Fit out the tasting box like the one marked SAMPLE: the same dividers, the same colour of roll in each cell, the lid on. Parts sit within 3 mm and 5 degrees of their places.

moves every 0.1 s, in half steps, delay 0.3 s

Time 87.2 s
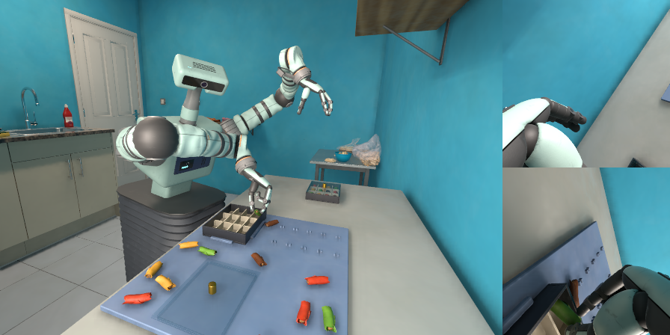C513 R502568412483588456593500464006t513527605i513554606m506537557e446514378 L549501461500600500417500556081t513510603i518411604m503410605e533485544

R492474491504492499500t500498500i500501500
R480474472507484498500m500500502
R470482452512474496500i500501500
R464490439514470496500m499500502
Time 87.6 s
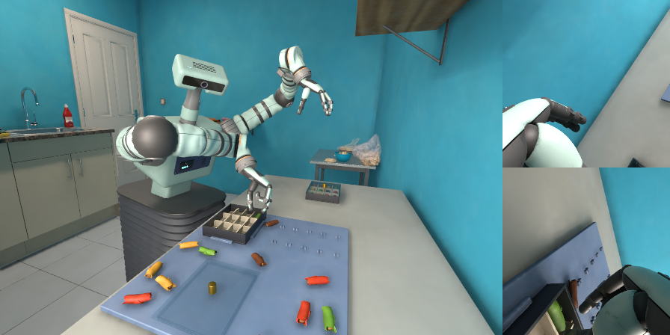C513 R502566411484589457594500466012t513522605i513557606m506536560e444513377 L549501461500600500417500556081t513510603i518411604m503410605e533485544

R461494434516468497500
R460496436515466499500
R462496437513466498500
R464496439515468501500
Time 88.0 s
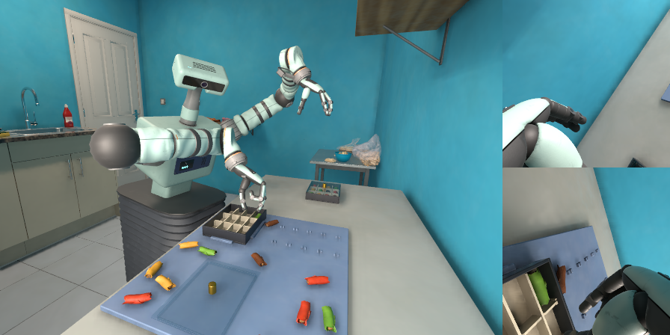C513 R496563401494593464599500485014t513521605i513559606m505536562e419519367 L549501461500600500417500556081t513510603i518411604m503410605e533485544

R462496437516468501500
R464498437516466501500
R464498437514466503500
R465496435513468504500
